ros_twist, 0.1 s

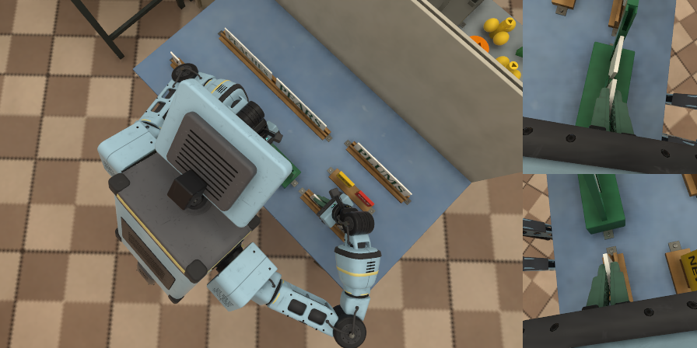R 406 -251 976, -1 57 -82, 100 1 -1, 4. L 404 -20 970, 0 -55 -83, -100 0 0, 4. Base. Camera 189 -179 2093, 12 12 -99, 73 -69 0

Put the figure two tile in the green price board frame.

right_twist: {linear: {x: -0.010, y: -0.001, z: 0.216}, angular: {x: 0.00, y: 0.00, z: 0.00}}
right_gripper: {position: 0.000}
left_twist: {linear: {x: 0.000, y: 0.000, z: 0.000}, angular: {x: 0.00, y: 0.00, z: 0.00}}
left_gripper: {position: 0.000}
cmd_vel: {linear: {x: 0.000, y: 0.000}, angular: {z: 0.00}}
